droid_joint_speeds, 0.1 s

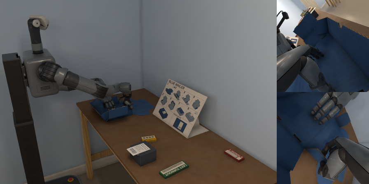R joints 57 27 -73 70 65 -49 -47, 645 -34 846, 36 -29 -88, -3 94 -33, 0, tips 17 33 108, 25 54 109, 6 44 75, -13 40 66. L joints 10 21 -20 96 54 -73 -65, 511 122 816, 13 -1 -99, -11 99 -3, 96, tips 17 12 121, 29 -102 125, 6 -107 124, -18 -107 121. Torso joints 743. Base. Camera -111 -1750 1759, 40 83 -38, 90 -44 -2

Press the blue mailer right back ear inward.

[-0.01, 0.01, 0.00, 0.03, -0.01, 0.00, 0.02, 1.00, 0.005, 0.020, -0.022, -0.002, -0.018, -0.026, 0.000, 0.000, 0.000, 0.000, 0.000, 0.000, 0.00, 0.00, 0.00, 0.00, 0.00, 0.00, 0.00, 0.11, 0.000, 0.000, 0.000, 0.000, 0.000, 0.000, 0.000, 0.000, 0.000, 0.000, 0.000, 0.000, 0.000, 0.000, 0.000, 0.00]
